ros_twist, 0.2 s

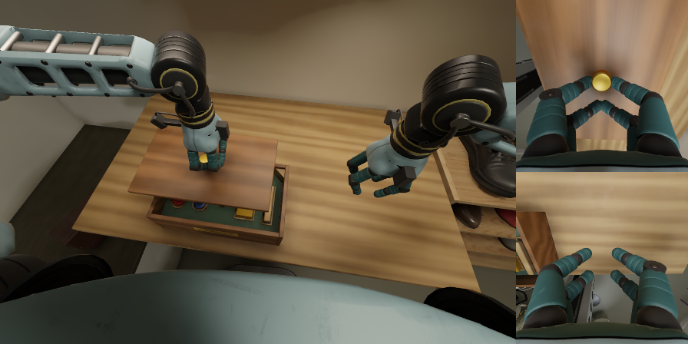R 328 -209 975, 0 0 -100, -7 -100 0, 26, tips 19 -21 131, 19 21 131, -19 21 131, -19 -21 131. L 365 127 969, 1 0 -100, 100 -7 1, 20, tips 18 17 129, 19 -19 130, -19 -6 126, -19 4 125. Base. Camera 120 5 1353, 50 4 -87, 8 -100 0

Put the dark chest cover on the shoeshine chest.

right_twist: {linear: {x: 0.000, y: 0.000, z: 0.000}, angular: {x: 0.00, y: 0.00, z: 0.00}}
right_gripper: {position: 0.026}
right_thumb: {thumb_x: 0.000, thumb_y: 0.000, thumb_z: 0.000}
right_index: {index_x: 0.000, index_y: 0.000, index_z: 0.000}
right_middle: {middle_x: 0.000, middle_y: 0.000, middle_z: 0.000}
right_ring: {ring_x: 0.000, ring_y: 0.000, ring_z: 0.000}
left_twist: {linear: {x: -0.035, y: -0.013, z: -0.040}, angular: {x: 0.00, y: 0.00, z: 0.00}}
left_gripper: {position: 0.005}
left_thumb: {thumb_x: 0.000, thumb_y: 0.000, thumb_z: 0.000}
left_index: {index_x: 0.000, index_y: 0.000, index_z: 0.000}
left_middle: {middle_x: 0.000, middle_y: 0.000, middle_z: 0.000}
left_ring: {ring_x: 0.000, ring_y: 0.000, ring_z: 0.000}
cmd_vel: {linear: {x: 0.000, y: 0.000}, angular: {z: 0.00}}
